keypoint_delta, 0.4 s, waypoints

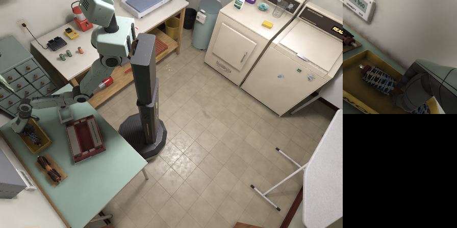R -963 1320 476, -4 100 -4, -68 -5 -73, 8, tips 20 36 148, 21 73 150, 9 54 76, -13 52 67. Base. Camera 1359, 6 89 45, 100 -6 0

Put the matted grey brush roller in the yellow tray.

R500503500504501503498500497t500499500i500501500m500500500r500500500 B500500500
